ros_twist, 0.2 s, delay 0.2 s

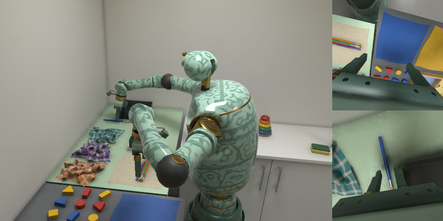R 657 -440 40, 17 1 -99, 3 -100 0, 34. L 329 296 203, 0 0 -100, -1 100 0, 110. Base. Camera 110 1235 857, 13 -91 -40, -99 -15 3

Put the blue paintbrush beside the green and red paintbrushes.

right_twist: {linear: {x: 0.017, y: 0.000, z: -0.018}, angular: {x: 0.00, y: 0.00, z: 0.00}}
right_gripper: {position: 0.025}
left_twist: {linear: {x: 0.000, y: 0.000, z: 0.000}, angular: {x: 0.00, y: 0.00, z: 0.00}}
left_gripper: {position: 0.110}
cmd_vel: {linear: {x: 0.000, y: 0.000}, angular: {z: 0.00}}
